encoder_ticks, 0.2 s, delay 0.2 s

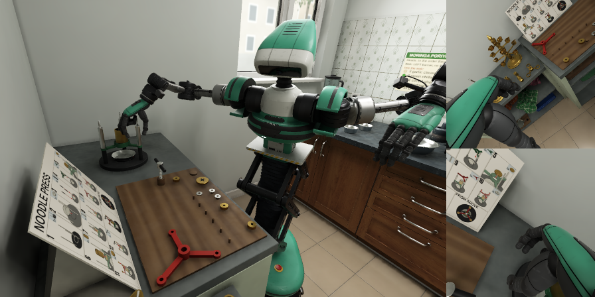R joints 64 85 -43 114 63 -82 54, 495 -422 225, 0 0 -100, 89 -46 0, 47, tips 15 16 124, 24 78 125, 6 78 125, -10 40 66, -21 39 60. L joints 79 123 -48 121 128 -72 -25, 322 411 321, 1 0 -100, -87 50 -1, 96, tips 15 12 123, 21 -106 124, 4 -106 125, -13 -107 122, -28 -104 102. Torso joints 231. Base. Camera 1003 339 539, -77 -51 -39, -57 82 5
2780,3015,1561,3342,2762,1119,2659,47,15,16,124,24,78,125,6,78,125,-10,40,66,-21,39,60,2948,3444,1505,3425,3506,1228,1766,96,15,12,123,21,-106,124,4,-106,125,-13,-107,122,-28,-104,102,231,0,0,2048

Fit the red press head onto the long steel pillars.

2830,2805,1493,3336,2625,1013,2753,47,15,16,124,24,78,125,6,79,125,-10,40,66,-21,39,60,2949,3445,1508,3423,3508,1225,1767,96,15,12,123,21,-106,124,4,-106,125,-13,-107,122,-28,-104,102,230,0,0,2048
